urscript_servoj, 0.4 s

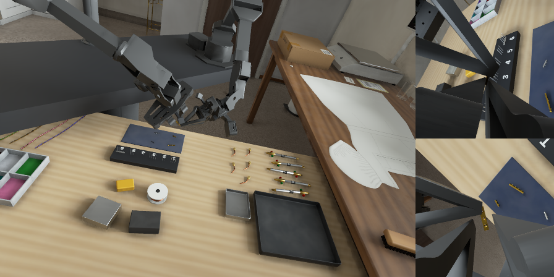R joints 47 44 74 36 53 -162, 371 9 122, -19 49 -85, 11 -85 -51, 17. L joints 36 45 98 99 55 -19, 389 27 113, -11 -92 -38, -47 39 -79, 2. Camera 820 -384 558, -49 61 -63, 65 73 21
servoj([0.8253, 0.7650, 1.2903, 0.6317, 0.9304, -2.8312]) # right
rq_move(190) # right
servoj([0.6296, 0.7851, 1.7092, 1.7266, 0.9560, -0.3321]) # left
rq_move(249) # left

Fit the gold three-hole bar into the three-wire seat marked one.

servoj([0.8343, 0.7649, 1.2751, 0.5665, 0.9447, -2.7804]) # right
rq_move(255) # left
